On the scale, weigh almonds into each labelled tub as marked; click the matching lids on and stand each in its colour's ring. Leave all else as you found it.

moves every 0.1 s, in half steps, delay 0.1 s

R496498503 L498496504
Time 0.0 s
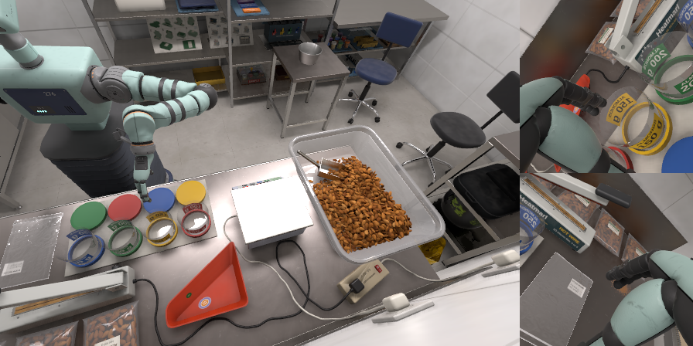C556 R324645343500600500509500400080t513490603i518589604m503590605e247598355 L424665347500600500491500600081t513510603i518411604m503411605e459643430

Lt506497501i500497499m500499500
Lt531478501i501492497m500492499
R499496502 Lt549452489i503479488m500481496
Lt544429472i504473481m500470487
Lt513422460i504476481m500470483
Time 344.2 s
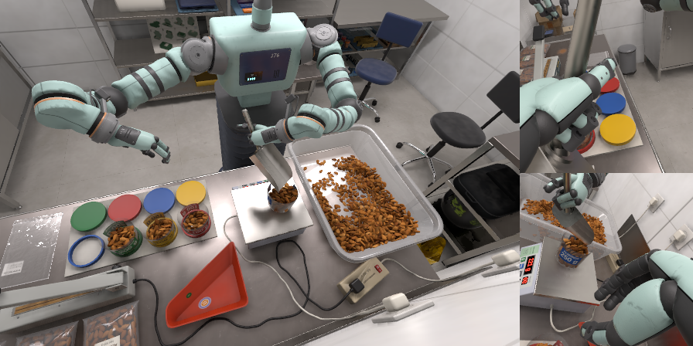C556 R445619341515597517596489476024t512521604i517558606m503557606e398622392 L503635373471580552587500549000t558423568i519462548m505463545e584632407

hold
hold
L495508509491500486500
L488522514482500474500
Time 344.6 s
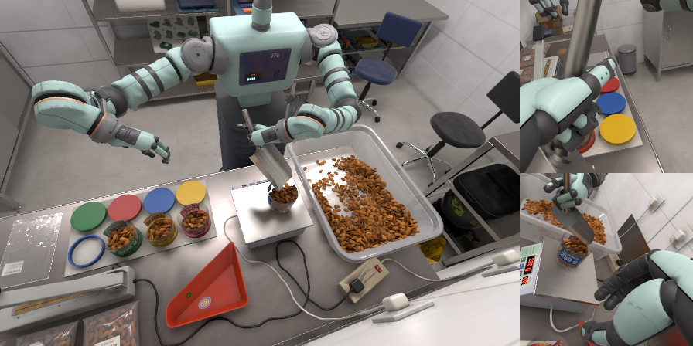C556 R445619341515597517596489476024t512521604i517558606m503557606e398622392 L503635373471580552587500549000t558423568i519462548m505463545e584632407

L484524517477500472500
L484526517477500472500
L485526515478500470500
L488526514479500471500
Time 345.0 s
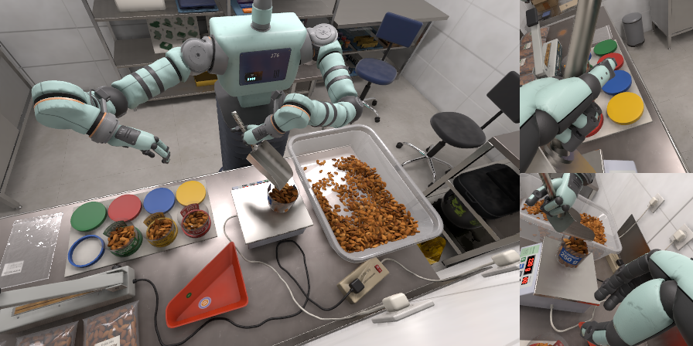C556 R445619341515597517596489476024t512521604i517558606m503557606e398622392 L500642375488591539586490550000t558423568i519462548m505463545e583628406

L498522517481500476500
L511514517484498480500
L540502519490496488500
L565492519496494495500e553502515
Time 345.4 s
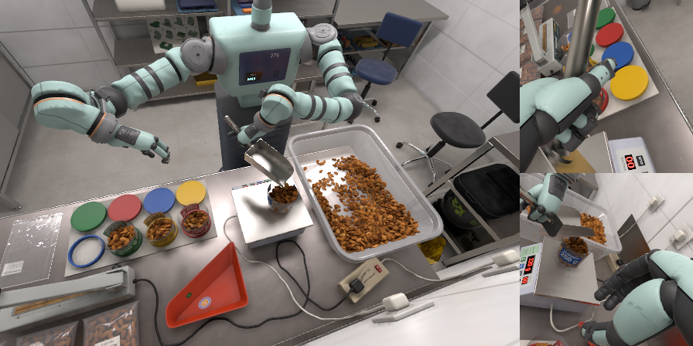C556 R445619341515597517596489476024t512521604i517558606m503557606e398622392 L500647377505596527583481552000t558423568i519462548m505463545e582624405

L578488519498492499500e564506521
L580486520500492500500
L578486519503492499500
L576486518503492499500
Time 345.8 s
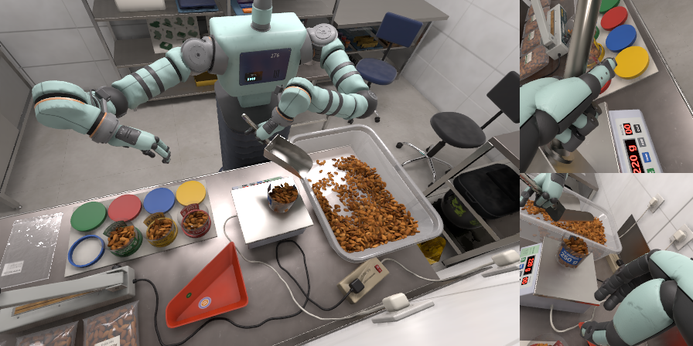C556 R445619341515597517596489476024t512521604i517558606m503557606e398623392 L516646381506597524579480557000t558423568i519462548m505463545e596624409

L576488518500492500500
L577488516500492500500e559502538
L578492510502490501500e554506540
L574496501504490502500e548510542
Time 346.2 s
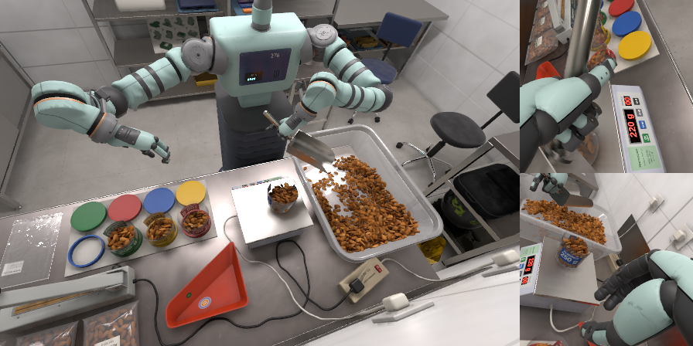C556 R445619341515597517596489476024t512521604i517558606m503557606e398622392 L532644384505597525576480563000t558423568i519462548m505463545e610624417

L572504489504490505500e538512539
L570510476503488506500e531518535
L567518463502486508500
L565522455504486509500
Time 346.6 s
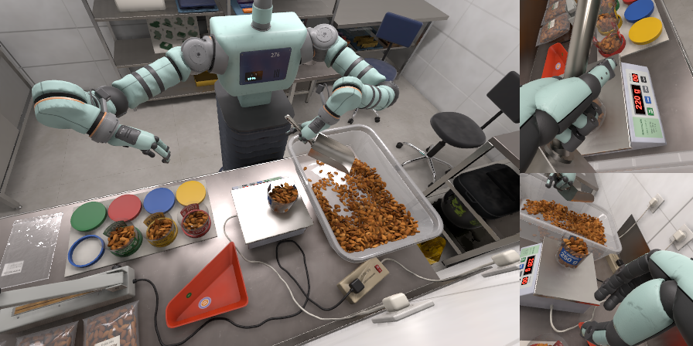C556 R445619341515597517596489476024t512521604i517558606m503557606e398622392 L546645382500596527571481567000t558423568i519462548m505463545e619627426

L562524452504486509500
L559522454504486509500
L536512474502490505500
L513502493
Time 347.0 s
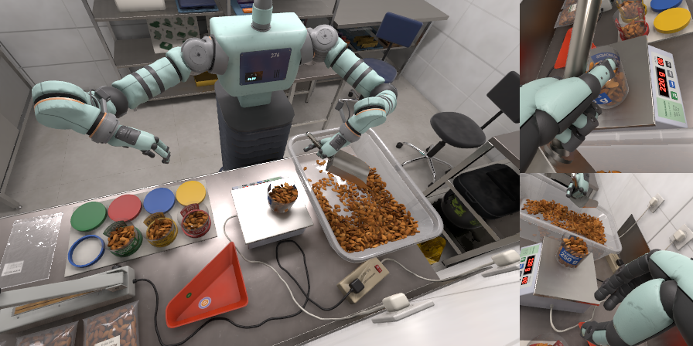C556 R445619341515597517596489476024t512521604i517558606m503557606e398622392 L561651371488595531564484575000t558423568i519462548m505463545e622631430

hold
hold
hold
hold
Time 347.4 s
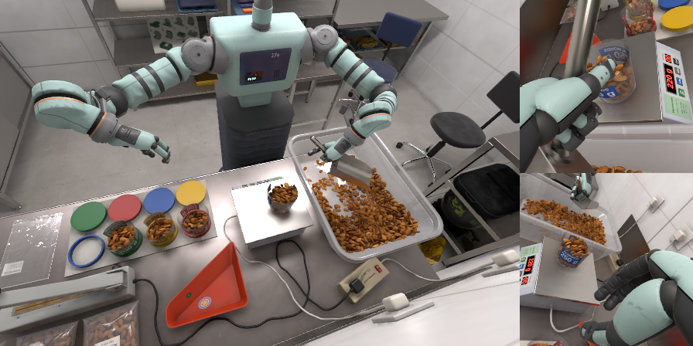C556 R445619341515597517596489476024t512521604i517558606m503557606e398622392 L562652370487594530563484576000t558423568i519462548m505463545e622632431

L512534499503500515500
L520572497509500530500
L522586496512500533500e481580526
L522586496510500532500
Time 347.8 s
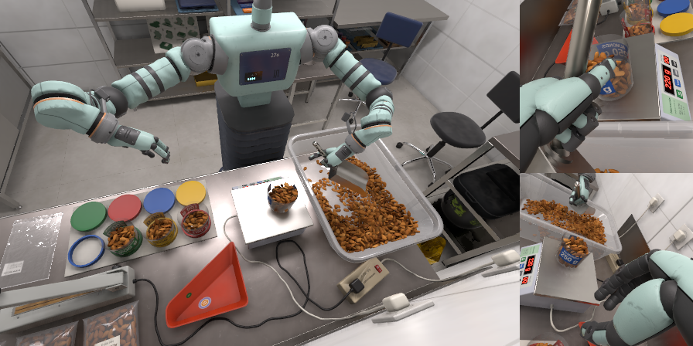C556 R445619341515597517596489476024t512521604i517558606m503557606e398622392 L564660369477591534565489575000t558423568i519462548m505463545e621639434

L522578498506500526500
L520568497506500519500
L520556497
L521548495
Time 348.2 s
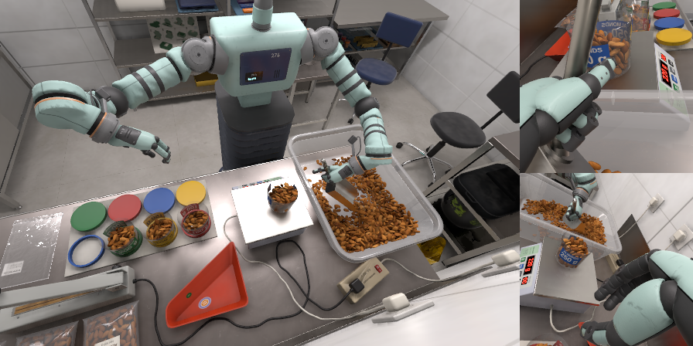C556 R445619341515597517596489476024t512521604i517558606m503557606e398622392 L568676368460583539566497575000t558423568i519462548m505463545e617652438

L526544494495500488500
L532542492492500477500
L540540489491498470500
L547540489488500467500
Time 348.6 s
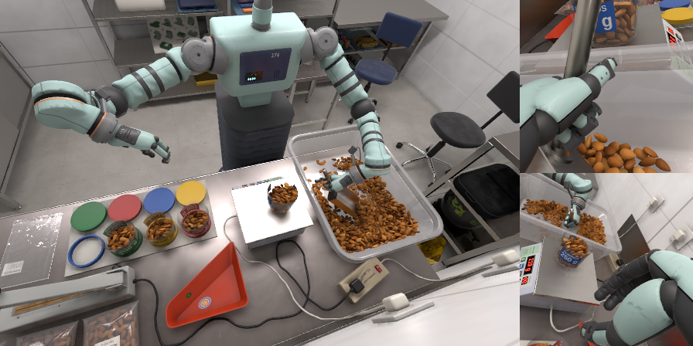C556 R445619341515597517596489476024t512521604i517558606m503557606e398622392 L574688366464585538566495575000t558423568i519462548m505463545e615654438

L553540485487500468500
L557538483490500472500
L561536483492500473500
L564532482491500475500
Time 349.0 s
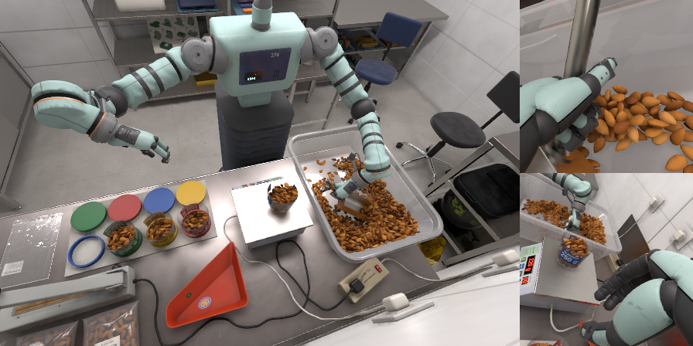C556 R445619341515597517596489476024t512521604i517558606m503557606e398622392 L585698362485594531564485576000t558423568i519462548m505463545e615654437

L569520480493500483500
L570510479495500488500
L565502480497500489500
L559496484495500488500
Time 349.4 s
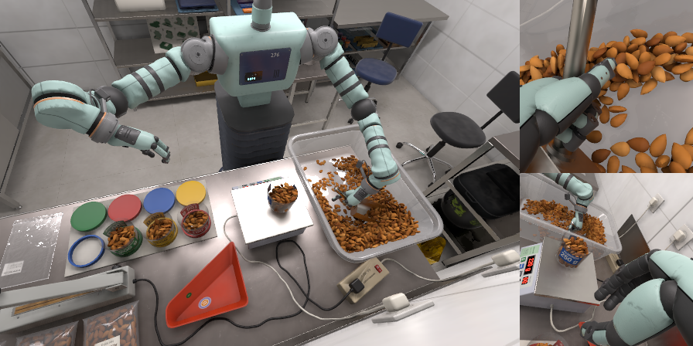C556 R445619341515597517596489476024t512521604i517558606m503557606e398622392 L598704358496596527562481576000t558423568i519462548m505463546e614652434

L542490489491500479500
L526488494489500469500
L518488496488500464500
L515482497486500463500
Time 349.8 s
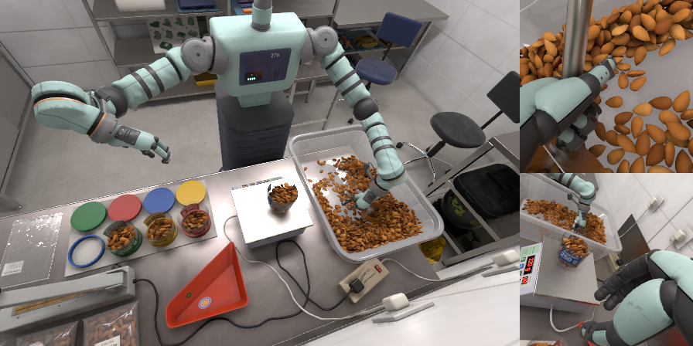C556 R445619341515597517596489476024t512521604i517558606m503557606e398622392 L609704355511597523558475577000t558423568i519462548m505462547e615650434

L505460498487500466500
L494440503487500468500
L487422507487500468500
L483416507489500469500
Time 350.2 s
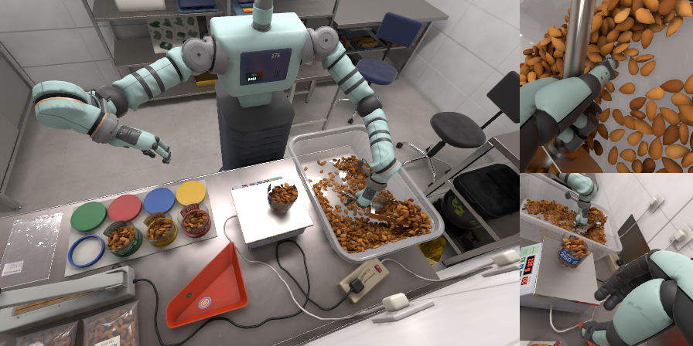C556 R446619341515597517596489476024t512521604i517558606m503557606e398622392 L611697354534593515551468580000t558423568i519462548m505462546e619648437

L483422507490500468500
L485438508490500468500
L493464505493500478500
hold
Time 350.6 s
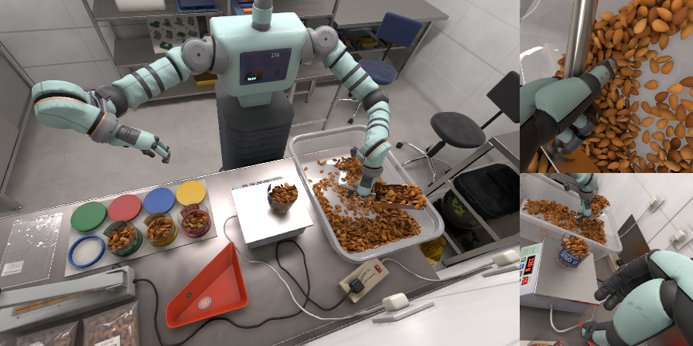C556 R445619341515597517596489476024t512521604i517558606m503557606e398622392 L609682354553585508544464582000t558423568i519462548m505463546e622642437

hold
hold
L498494504
L498494504
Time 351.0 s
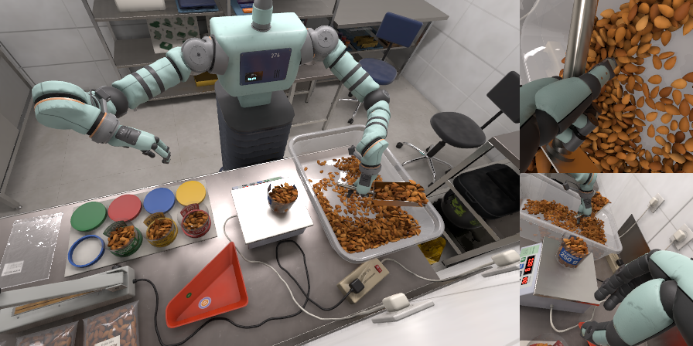C556 R445619341515597517596489476024t512521604i517558606m503557606e398622392 L609680355558581507542463583000t558423568i519462548m505463546e622642437

hold
hold
hold
hold
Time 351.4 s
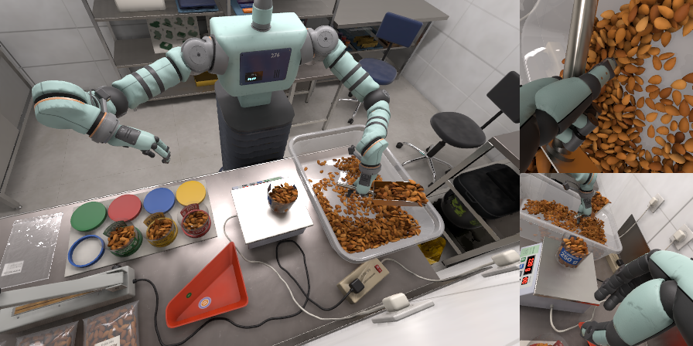C556 R445619341515597517596489476024t512521604i517558606m503557606e398622392 L608680355558581507542463583000t558423568i519462548m505463546e622642437

hold
L467488514502506505500
L432478525506512514500
L420474530508514515500
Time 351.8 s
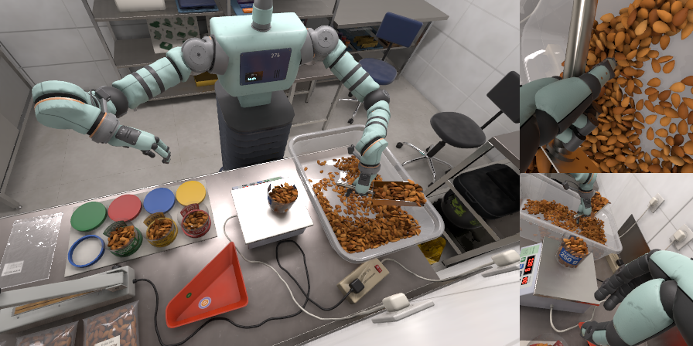C556 R446619341515597517596489476024t512521604i517558606m503557606e398622392 L606679356556582507544463582000t558423568i519462548m505463546e622642437

L420476530509514516500
L420476530508516518500
L420476530508516518500
L423476529509514516500e484502483
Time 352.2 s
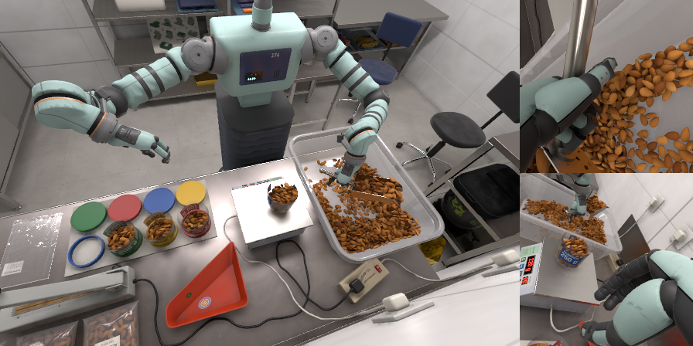C556 R445619341515597517596489476024t512521604i517558606m503557606e398622392 L590676361547588507556464575000t558423568i519462548m505463546e621641435

L423476529509514516500
L420476530508514518500
L420476530508514518500
L421476528508514518500
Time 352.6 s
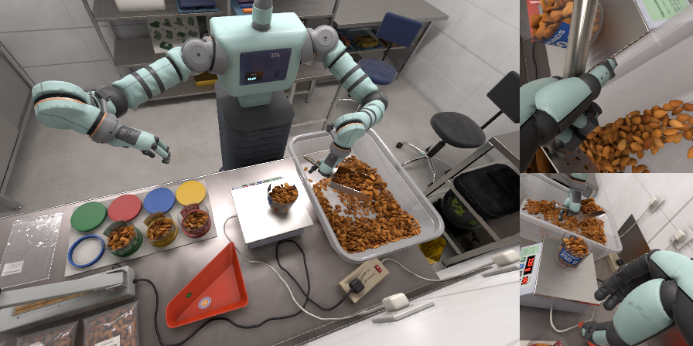C556 R445619341515597517596489476024t512521604i517558606m503557606e398622392 L570671367535593508570468564000t558423568i519462548m505463546e618641431

L427478527508514515500
L454484518504510509500
hold
L500494504499500502500
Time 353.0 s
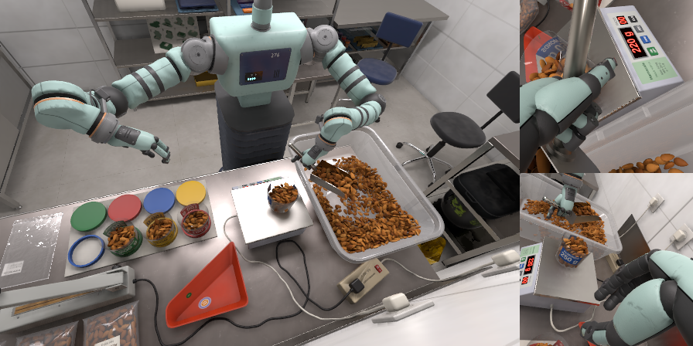C556 R445619341515597517596489476024t512521604i517558606m503557606e398622392 L556668372526596511578472556000t558423568i519462548m505463546e614640426

L503496504
hold
hold
hold
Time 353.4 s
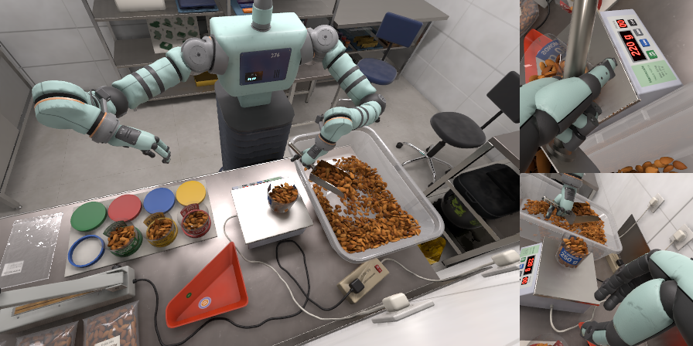C556 R445619341515597517596489476024t512521604i517558606m503557606e398622392 L555668372525596511579473555000t558423568i519462548m505463546e614640427

hold
L511474506508500511500
L521454507518500526500
L525448509522500530500
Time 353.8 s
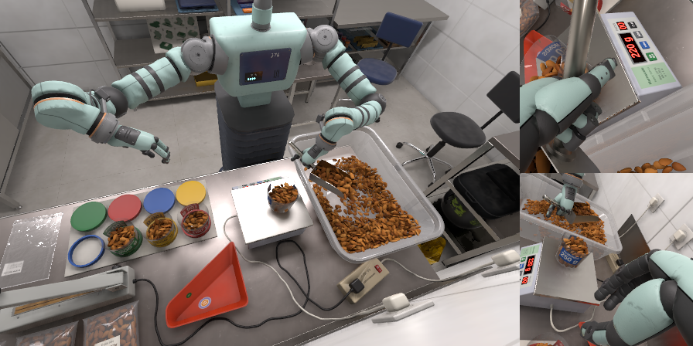C556 R445619341515597517596489476024t512521604i517558606m503557606e398622392 L556666373522597514580474554000t558423568i519462548m505463546e615639427

L527448510522500530500e512486507
L525450509522498530500
L527454505520498526500
L546470482512500516500
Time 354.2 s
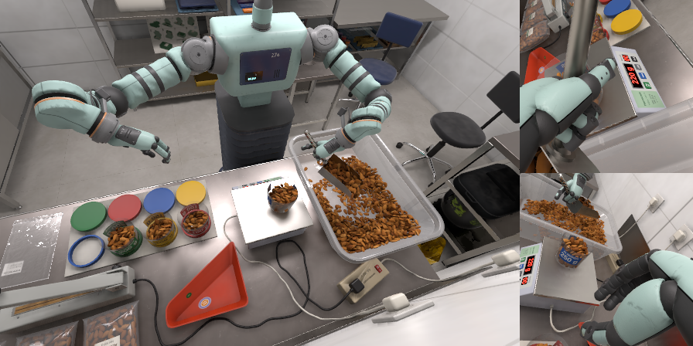C556 R445619341515597517596489476024t512521604i517558606m503557606e398622392 L560655375499595531585485551000t558423568i519462548m505463546e619635429

L556488464
L510494494
L465496531
L492496511
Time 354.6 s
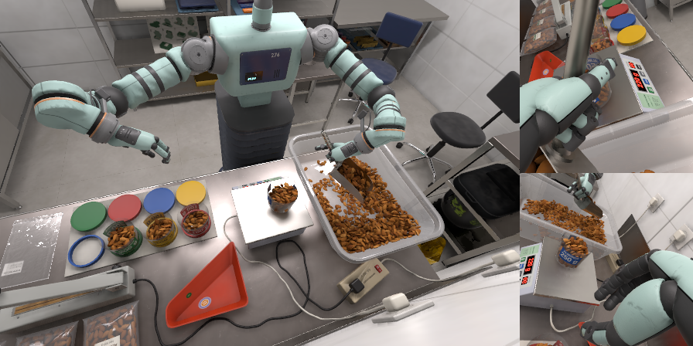C556 R445619341515597517596489476024t512521604i517558606m503557606e398622392 L567652371491593537586488550000t558423568i519462548m505463545e620632428

L535496478
L509496496
L467498528
L494498508
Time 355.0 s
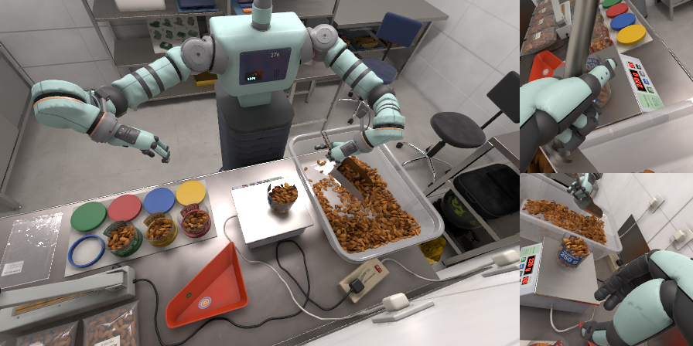C556 R445619341515597516596489476024t512521604i517558606m503557606e398622392 L568652371492593537585488550000t558423568i519462548m505463545e620632428

L535496478e493500492
L508496498
L466498530
L495496509
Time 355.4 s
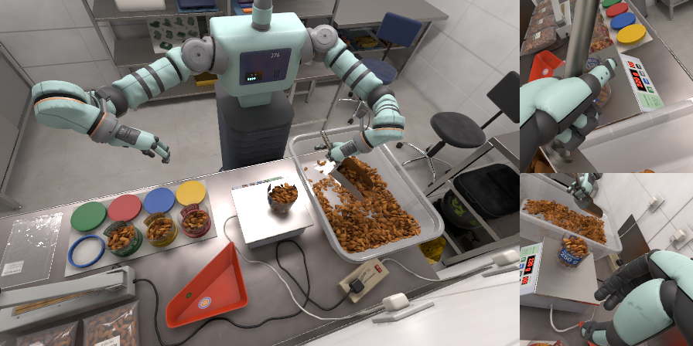C556 R445619341515597517596489476024t512521604i517558606m503557606e398622392 L568652371492593536586488550000t558423568i519462548m505463545e619633428

L537494477
L508496498
L462498534
L462496534
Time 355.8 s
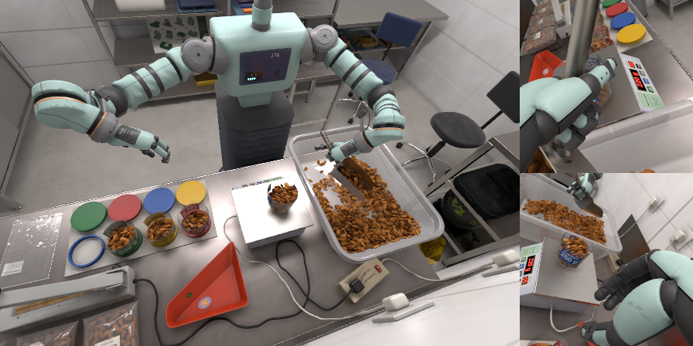C556 R445619341515597517596489476024t512521604i517558606m503557606e398622392 L567652372492593536586488550000t558423568i519462548m505463545e620632428

hold
hold
hold
hold
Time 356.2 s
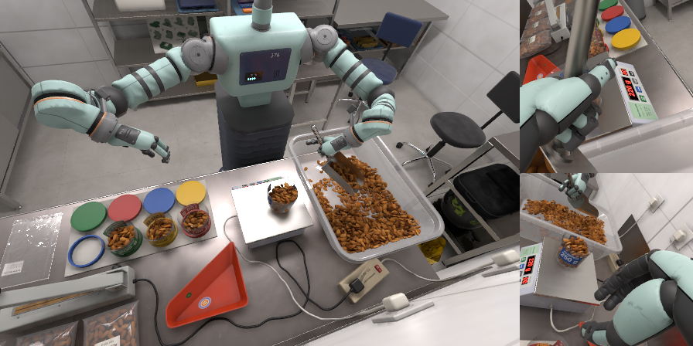C556 R445619341515597517596489476024t512521604i517558606m503557606e398622392 L561652376492593536586488550000t558423568i519462548m505463545e620633429

hold
hold
hold
hold
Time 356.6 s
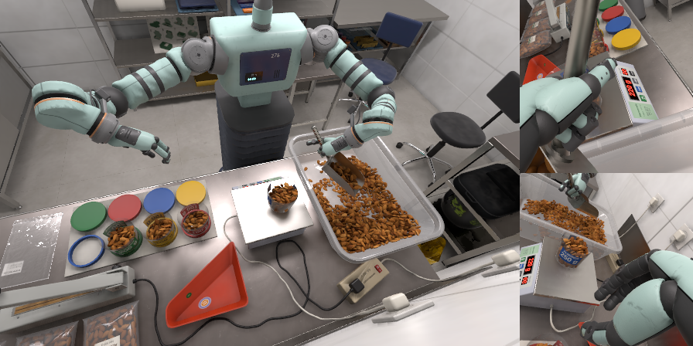C556 R445619341515597517596489476024t512521604i517558606m503557606e398622392 L562652375492593536586488550000t558423568i519462548m505463545e620633429

hold
L533498477500500500500
L555498461
L513496493
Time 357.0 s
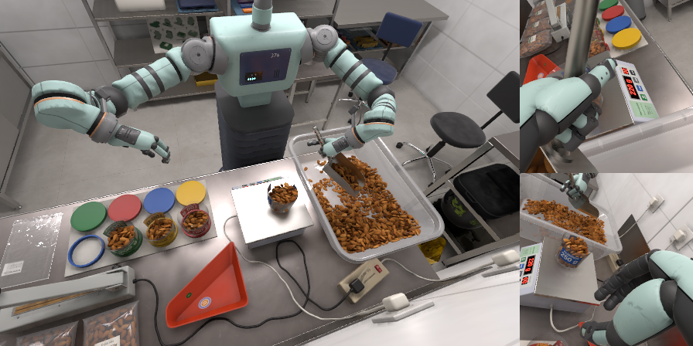C556 R445619341515597517596489476024t512521604i517558606m503557606e398622392 L564652373492593537586488550000t558423568i519462548m505463545e620633429

L462496534
L461496536
hold
hold
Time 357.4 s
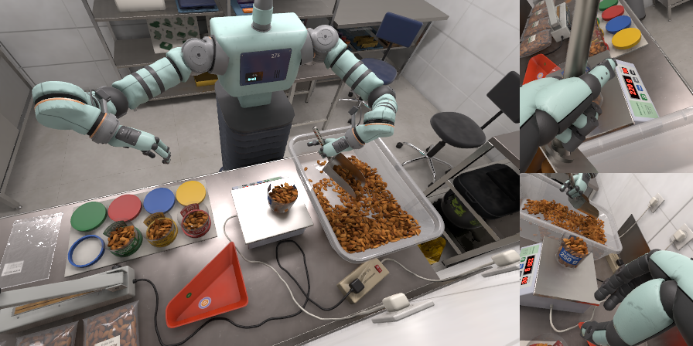C556 R445619341515597517596489476024t512521604i517558606m503557606e398622392 L562652375492593537586487550000t558423568i519462548m505463545e620633429

hold
hold
L501496503
hold
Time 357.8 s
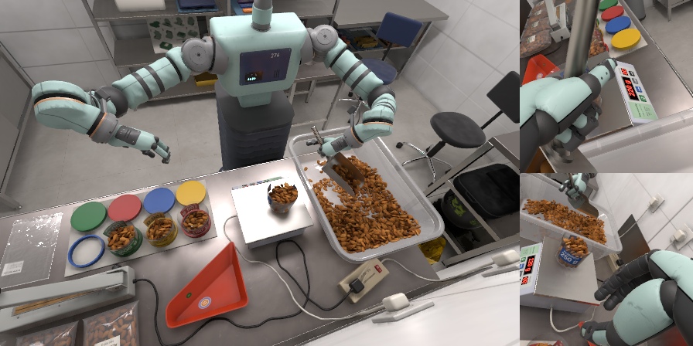C556 R445619341515597517596489476024t512521604i517558606m503557606e398622392 L562652375492593537586488550000t558423568i519462548m505463545e620633429

hold
hold
hold
hold
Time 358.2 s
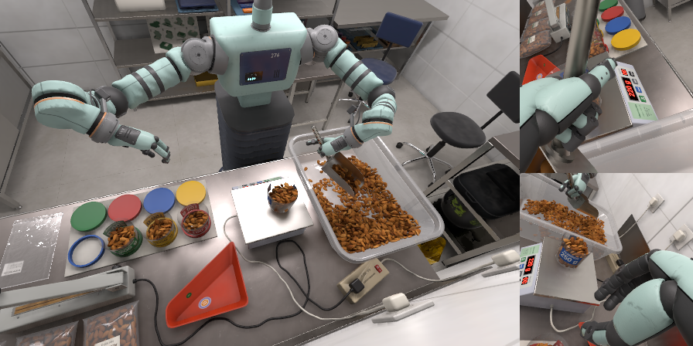C556 R445619341515597517596489476024t512521604i517558606m503557606e398622392 L561652375492593537586488550000t558423568i519462548m505463545e620633429

hold
L500506504490500488500e496508500
L497516505481500476500
L497518505478502473500
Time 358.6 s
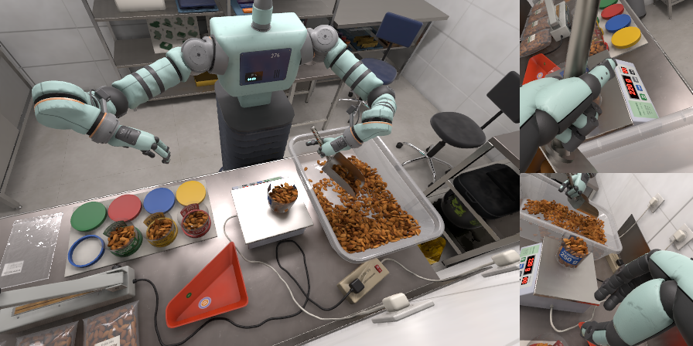C556 R445619341515597517596489476024t512521604i517558606m503557606e398622392 L562653375495594534585486551000t558423568i519462548m505463545e620633429

L496518507478500473500
L497520505478500473500
L497522505478500473500
L497520505478500473500
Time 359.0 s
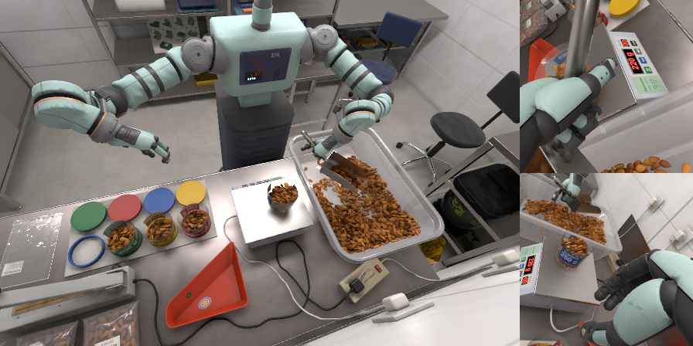C556 R445619341515597517596489476024t512521604i517558606m503557606e398622392 L561658375515597519581477553000t558423568i519462548m505463545e620634429

L494518506478500473500
L481514506482500479500
L460508506486502484500e472510476
L435502504
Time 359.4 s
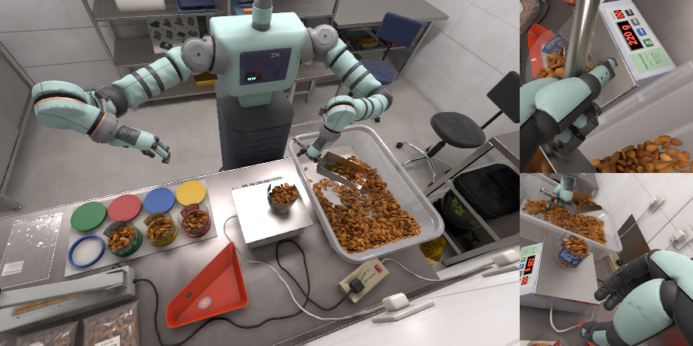C556 R445619341515597517596489476024t512521604i517558606m503557606e398622392 L560663376533594505576470557000t558423568i519462548m505463545e618635428

L414496504
L407494505
L407494505
L409494506e430498458
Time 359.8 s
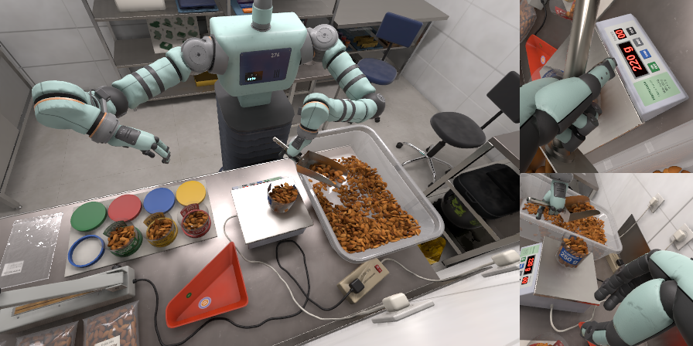C556 R445619341515597517596489476024t512521604i517558606m503557606e398622392 L545663376537593502575468558000t558423568i519462548m505463545e607634418

L409494506497500501500
L409494506
L409494506
L409494506e418494475
